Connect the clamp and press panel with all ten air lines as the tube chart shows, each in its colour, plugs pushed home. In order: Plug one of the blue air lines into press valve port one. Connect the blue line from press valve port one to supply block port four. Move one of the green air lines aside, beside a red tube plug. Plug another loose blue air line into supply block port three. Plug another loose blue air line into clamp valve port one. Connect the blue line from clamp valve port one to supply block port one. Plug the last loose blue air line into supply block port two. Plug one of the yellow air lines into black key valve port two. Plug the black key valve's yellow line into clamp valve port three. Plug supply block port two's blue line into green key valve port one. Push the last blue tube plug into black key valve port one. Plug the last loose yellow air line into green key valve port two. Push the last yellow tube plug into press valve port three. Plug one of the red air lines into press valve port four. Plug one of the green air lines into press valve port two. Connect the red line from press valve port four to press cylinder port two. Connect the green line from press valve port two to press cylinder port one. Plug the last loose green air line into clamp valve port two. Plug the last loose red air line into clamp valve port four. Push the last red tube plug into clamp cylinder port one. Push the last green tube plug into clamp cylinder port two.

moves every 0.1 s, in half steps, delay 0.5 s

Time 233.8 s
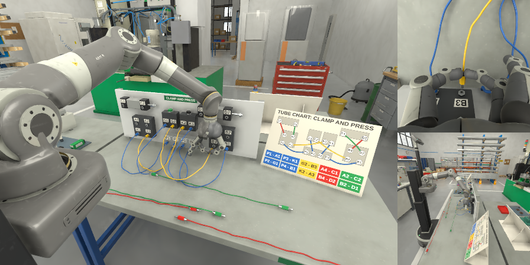C527 R512633456500600500406500534001t500486658i530595676m500510661r470602674e438510418

hold
R504496509
R508494517502498501500
R508498514
R505502508
R501502506
R501504506
R503502507
R503500507501500498500
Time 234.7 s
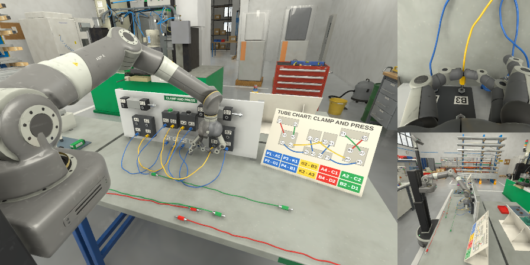C527 R513632458500600500406500534001t500486658i530595676m500510661r470602674e439511418

R500496507509496496500
R498492508517492496500
R500492507512494496500
hold
hold
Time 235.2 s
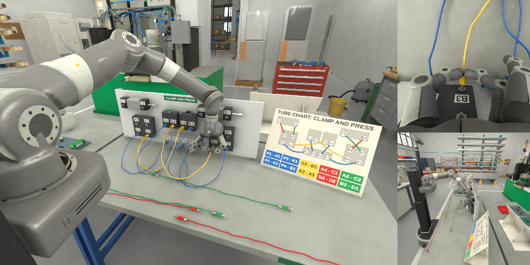C527 R514633460500600501406500533001t500486658i530595676m500510661r470602674e440512418

hold
hold
hold
hold
hold
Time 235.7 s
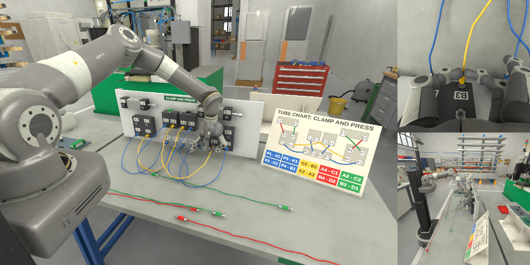C527 R514632460503600508405500530001t500486658i530595676m500510661r470602674e438509417

R501496510503498499500
R502498513506498499500
R501496517508498498500
R501496514508496498500
R503494518
R503494523
R504490528
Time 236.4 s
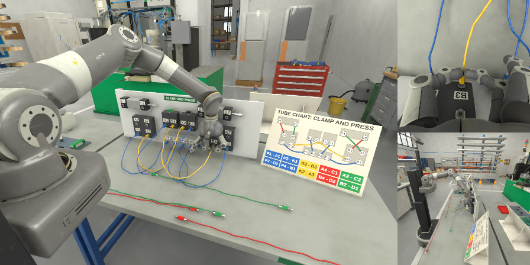C527 R514632460503600508404500529001t500486659i530595676m500510661r470602674e439509417

R503488533
R499492528
R498494527
R500496526
R503496523
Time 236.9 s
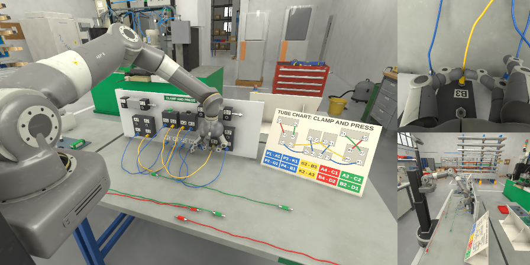C527 R514633462503599512404500528001t500486659i530595676m500510661r470602674e439508417

R500496516
R498496508
R496496502
R494498499
R494498499
